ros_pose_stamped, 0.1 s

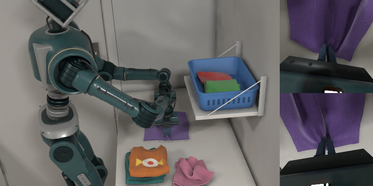R 441 -102 776, 4 12 -99, 96 -29 0, 8. L 500 84 776, -5 -12 -99, -95 31 1, 6. Base. Camera -25 -1564 1845, 20 85 -48, 96 -27 -8
right_pose: {position: {x: 0.4414, y: -0.1017, z: 0.7762}, orientation: {x: -0.801, y: -0.595, z: -0.054, w: 0.037}}
right_gripper: {position: 0.0084}
left_pose: {position: {x: 0.5001, y: 0.0845, z: 0.7763}, orientation: {x: 0.588, y: -0.806, z: 0.033, w: 0.054}}
left_gripper: {position: 0.0060}
base: {forward: 0.0000, left: 0.0000, turn_left: 0.000}

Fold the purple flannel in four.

right_pose: {position: {x: 0.4377, y: -0.1018, z: 0.7832}, orientation: {x: -0.805, y: -0.589, z: -0.066, w: 0.011}}
right_gripper: {position: 0.0062}
left_pose: {position: {x: 0.4966, y: 0.0861, z: 0.7823}, orientation: {x: 0.583, y: -0.810, z: 0.054, w: 0.033}}
left_gripper: {position: 0.0048}
